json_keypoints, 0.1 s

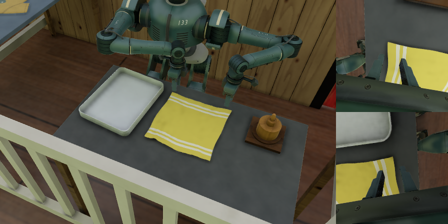R 276 90 62, 3 1 -100, -100 6 -3, 36. L 299 347 74, 3 -1 -100, 99 -15 3, 36. Base. Camera 1266 382 1051, -62 -21 -75, -33 94 2
{"right": {"points": [272.4, 89.1, 182.3, 303.2, 88.3, 63.0, 247.8, 91.4, 61.6]}, "left": {"points": [295.2, 348.0, 194.2, 326.7, 342.9, 75.2, 271.7, 351.4, 73.3]}, "base": [0.0, 0.0, 0.000]}

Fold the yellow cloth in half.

{"right": {"points": [270.5, 93.9, 164.2, 302.2, 93.1, 45.2, 246.9, 97.1, 43.4]}, "left": {"points": [291.9, 355.0, 168.2, 323.7, 352.1, 49.2, 268.2, 356.8, 47.3]}}
